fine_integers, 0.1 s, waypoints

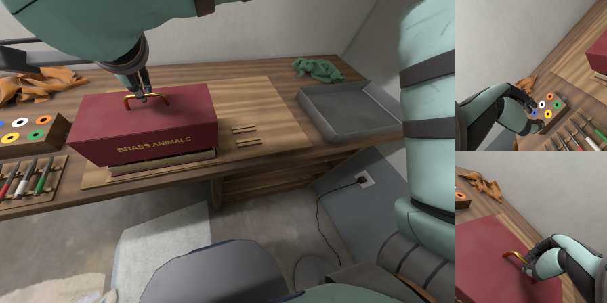R 485 70 197, 7 4 -100, 100 -1 7, 3, tips 13 34 104, 18 50 104, 4 50 107. L 472 411 244, 0 0 -100, -100 1 0, 23, tips 12 -22 105, 18 -57 106, 3 -57 106. Base. Camera 201 -18 397, 51 -18 -84, -24 -97 6
48500,6992,19669,22152,22011,1208,329,1332,3422,10355,1839,5026,10410,379,4997,10677,47228,41120,24357,22133,-22293,26,2290,1241,-2173,10462,1806,-5726,10582,344,-5719,10552,0,0,0

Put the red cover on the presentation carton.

48500,6992,19269,22149,22008,1205,0,1389,4352,9992,1743,4518,10253,348,4580,10500,47271,41044,24382,22136,-22298,28,2322,1245,-2184,10462,1803,-5721,10584,346,-5737,10559,-5,9,2
